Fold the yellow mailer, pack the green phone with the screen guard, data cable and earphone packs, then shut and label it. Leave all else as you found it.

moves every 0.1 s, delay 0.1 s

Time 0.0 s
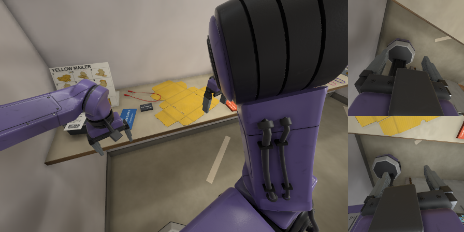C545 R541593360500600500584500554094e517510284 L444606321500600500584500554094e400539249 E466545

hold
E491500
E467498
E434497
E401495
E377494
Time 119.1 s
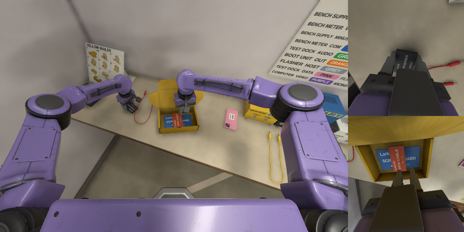C556 R515641353500600501597500524000e583569306 L422667384482597514561500580053e406575306 E500556

R559493498499475500500e545502480 L468484484501500503500
R559495499499475500500e542503478 L474479479497500497500
R559496498500476499500e540505476 L481476476494500492500
R559496498500476499500e538506474 L486476477492500490500
R559496498500476499500e535506472 L492483484494500492500
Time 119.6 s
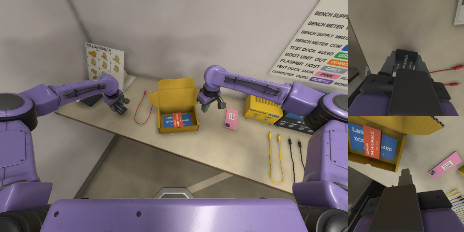C556 R542638352500600501580500560000e603571295 L411658375486598511561500579053e392567298 E500556

R556497499499477499500
R538499499499484499500
R517499500
hold
hold
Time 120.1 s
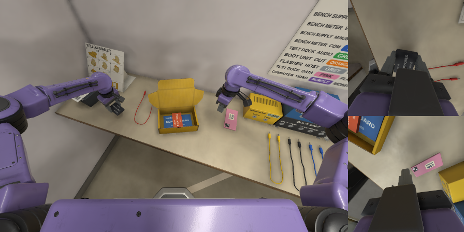C556 R557637352500600500565500576000e610572288 L409656373489599509561500579053e389567296 E500556

hold
L501499500
hold
hold
L501499500
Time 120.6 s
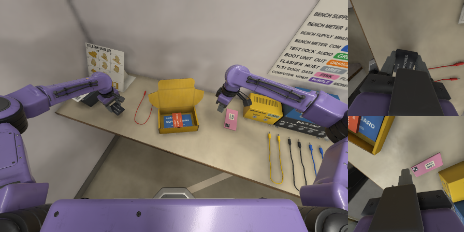C556 R557637352501600500565499576000e610571288 L410656373489599509561500579053e390567297 E500556

hold
hold
L500500500
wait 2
R500500500 L511494488499503500500
L523488476499507500500
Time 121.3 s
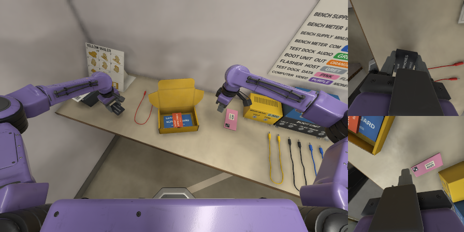C556 R557637352501600500565499576000e610571288 L410656373489599508561500579053e390567297 E500556

L535482465498511499500
L540480460497513499500e488485486
L544479458497514499500e490488488
L546480459497515499500
L550481465497516498500
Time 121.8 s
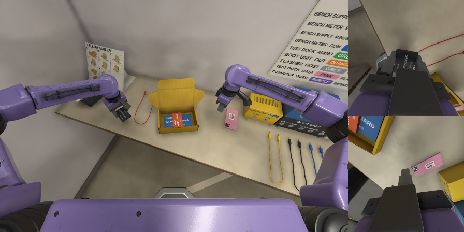C556 R557637352501600500565499576000e610571288 L429646355492599508576501565053e384559291 E500556

L555484471496516498500
L560487481496516498500e521493517
L563491490497516499500e531496524
L564495499497516499500e537499527
L564498506498515498500e543501528
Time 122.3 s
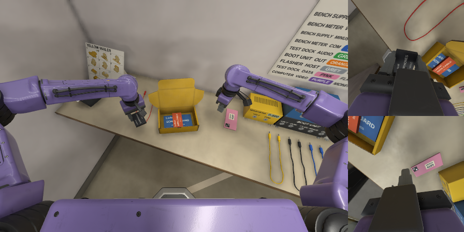C556 R557637352501600500565499576000e610571288 L456641346495600504590503543053e396555299 E500556

L564499510498514498500e546504526
L564499511498514498500e549508524
L564499511498515498500e550512521
L563501511498515498500e551513517
L561506514499514498500e553518514
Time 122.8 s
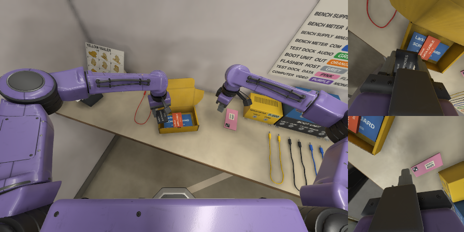C556 R557637352501600500565499576000e610571288 L483641350498600501597502523053e414558308 E500556

L556514517499513498500e553524510
L539529521500509498500e544530506
L519542522e532534503
L504544517e520531501
L499538510e511524499
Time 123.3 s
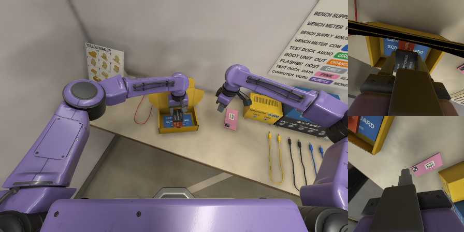C556 R557637352501600500565499576000e610571288 L502652358499600499600501508053e436569312 E500556

L497528504e505516499
L498520501e502513499
L499511501
R497500500501502501500 L500505500500500500511
R484504501502511502500
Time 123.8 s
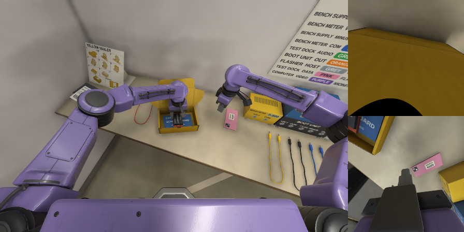C556 R556637352500600500565499576000e610571288 L502663360500600500600500508064e440578312 E500556

R468508502504521502500 L499497500
R456512502506528503500 L499483500
R451513502507532503500e480502518 L498465500
R453515502507534504500e479503518 L498447499
R458517501507534504500e479504516 L498438498500502500482
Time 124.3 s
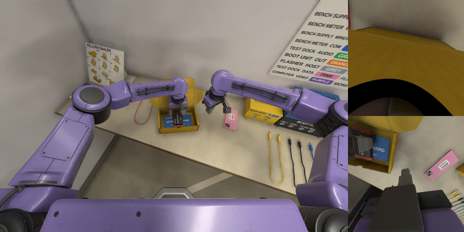C556 R538642353498600509591498541000e602571295 L502652360500600500600500508064e438571312 E500556

R469521501507530504500e483506512 L497440498501512502500
R479524500506524503500e486509509 L496448498502524503500
R489518500504515502500 L495453499502532504500
R496509500 L495455500503535504500e491482497
L494456500503535505500e491484496
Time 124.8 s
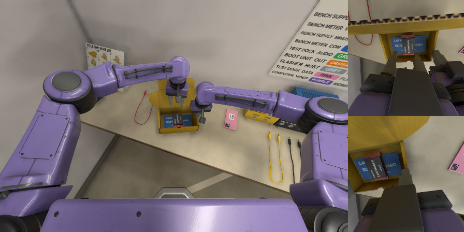C556 R529651354499598517600499508000e597574299 L500630359497600504597503477046e433561311 E500556

L493457500503535505500e492487497
L493459503503534504500e492488497
R500500500 L493464507503534504500e494492498
L493470512503534504500e497495499
L494475518503535505500
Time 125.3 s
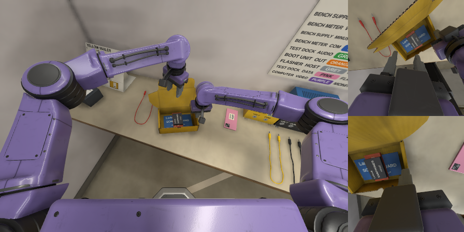C556 R529651354499598518600499508000e597574299 L497609362495599512565513425046e429554310 E500556

L495481524503535504500
L495486530503534504500e507510503
L495493535504533504500e510515504
L496498536504531504500e514514504
L497501525503521502500e509510503
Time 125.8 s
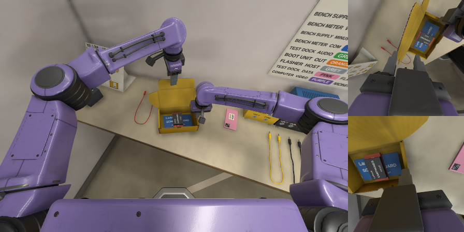C556 R529651354499598518600499508000e597574299 L495603376497598519516519403046e433558311 E500556

hold
L500500502501502500500
hold
hold
hold
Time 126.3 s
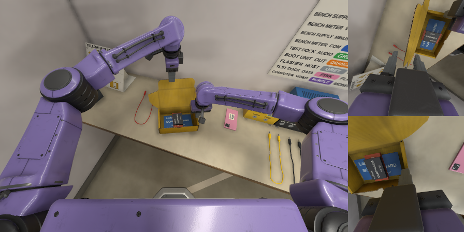C556 R529651354499598518600499508000e597574299 L494604379498598521507521402046e434559311 E500556

hold
hold
L499500500
hold
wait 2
R501505500 L501515496
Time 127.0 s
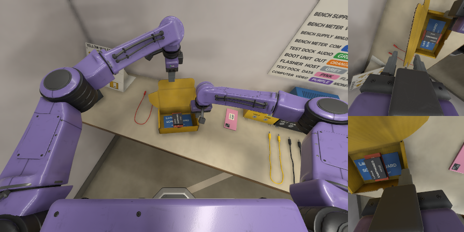C556 R529651354499598518600499508000e597574299 L494604379498598521508521402046e433559311 E500556

R501509500 L502529493
R501512499 L502533492
R500510500 L501526495e494513501
L501515497
L501507499500500500460
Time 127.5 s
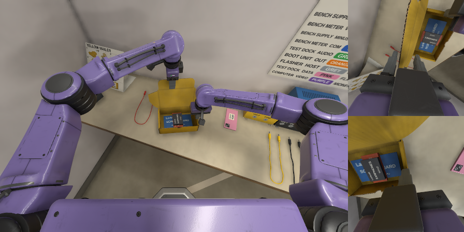C556 R529654354499598518600499508000e596576299 L495614376498598521508521403046e431563312 E500556

R501505500 L500501501500500500460
L500501501500500500466
hold
L500502502501500500500
L500503501508500501500
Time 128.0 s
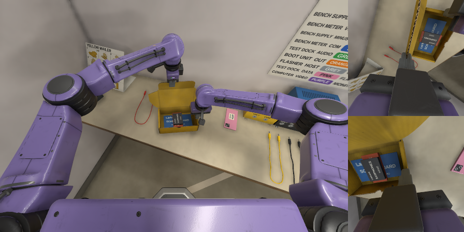C556 R529654354499598518600500508000e596576300 L495615376498598521507521402002e431564312 E500556

L500504501516500501500
L500505500521500502500e477500497
L500505501522500502500
L500506501522500502500
L500507502521500502500
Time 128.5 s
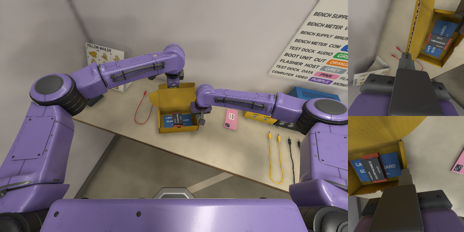C556 R529654354499598518600500508000e597576300 L495616376497589546507546412002e422563311 E500556

L500507502521500502500e493502499
L500508502521500502500e496505500
L499508503521500502500e497506500
L499509503521500502500e501507501
L499509503521500502500e502509501
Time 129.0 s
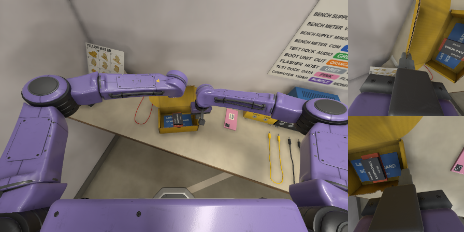C556 R529654354499598518600500508000e596576300 L495618376495569572505572431002e420564311 E500556

L499509503521499502500e505511502
L499509503521499502500e506512502
L499509504521499502500e510516503
L499510505521499502500
L499510505520499502500
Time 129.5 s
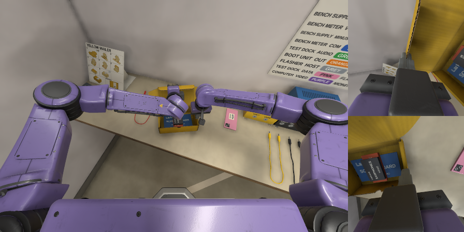C556 R529654354499598518600500508000e596576300 L495621377494539592503592461002e422569312 E500556

L498510505520499502500
L499509503519499502500e514517501
L499503495510499501500e510504501
L500496485500499500500e503491501
L501492477492499500500e494488500
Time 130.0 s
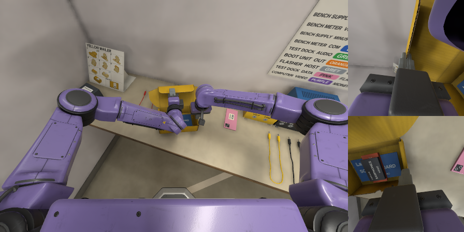C556 R529654354499598518600500508000e596576300 L495624377493509599501600491002e427577312 E500556

L502492474490499499500e489493499
L502494473489499499500
L502496474490500499500
L501498482
L501500492497500500538
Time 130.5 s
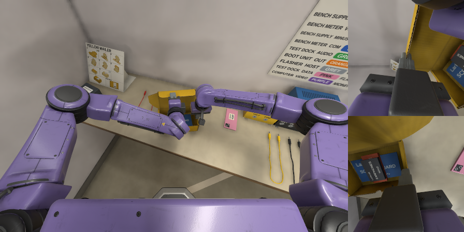C556 R529654354499598518600500508000e596576300 L496620364492525597502597475002e424572312 E500556

hold
hold
hold
hold
L500500501
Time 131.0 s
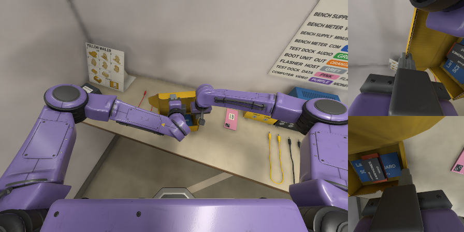C556 R529654354499598518600500508000e597576300 L496620362492526596502597474019e424572312 E500556

R501502500500498500500 L499499499498500500500
R504489501500488501500 L497491491489500499500
R507474503501476502540e517496489 L494482482478500498500e478480495
R508463505502468503500 L486480482472502495500e462478489
R509463506501465503500 L478484488471503492500e453482484
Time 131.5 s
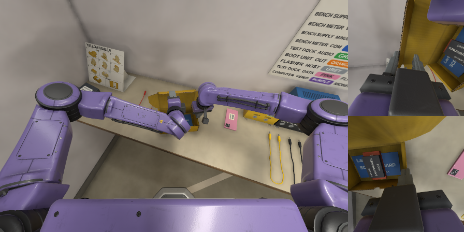C556 R530650354495598518598501522015e599575297 L495618359493538592503593462040e420569310 E500556

R510464508501465503500 L469490498471504490500e448489479
R510465512501465503500 L464492505471504490500e449493476
R511467513501466503500 L461495508470505490500e452500474
R512468514501466503500 L462496509471505489500
R512470515502465503500 L464499510471504489500
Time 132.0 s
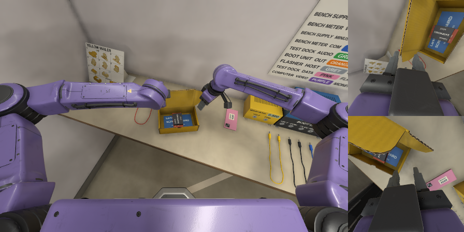C556 R535633358481597513571504571040e606573293 L481613358505576565509564424040e398564301 E500556

R510475518502465503500 L468504513471504490500
R507481522502465503500 L473511516471504490500
R505487527501466503500e477504518 L478518520472504489500e507515507
R502495531501466503500e469508521 L483523522473504489500
R499501532501469502500e462508523 L487524520475504491500
